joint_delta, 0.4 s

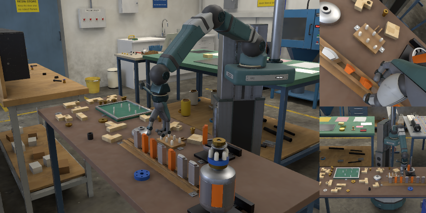R joints 54 60 71 50 -171, 421 -526 120, 27 -53 -80, -36 71 -60, 21, tips 15 37 124, 23 71 99, 5 74 104. Torso joints 732. Base. Camera 1526 -570 569, -95 7 -29, 8 100 -2

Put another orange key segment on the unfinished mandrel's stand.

R500511495492498499t500501500i500499500m500499500 B500500500
